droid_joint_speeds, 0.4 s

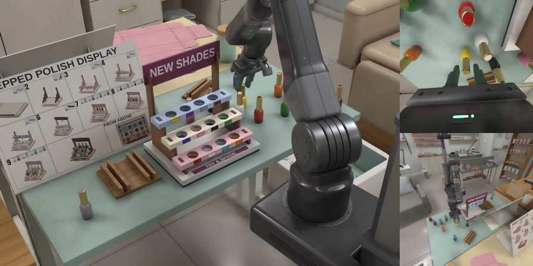R joints 24 49 84 10 31 -24, 577 -275 89, 31 -4 -95, 12 99 0, 33. Torso joints 539. Base. Camera -408 765 921, 62 -53 -58, -67 -74 -3

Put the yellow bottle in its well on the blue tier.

[0.00, 0.00, 0.00, 0.00, 0.00, 0.00, 0.88, 0.000, 0.000, 0.000, 0.000]
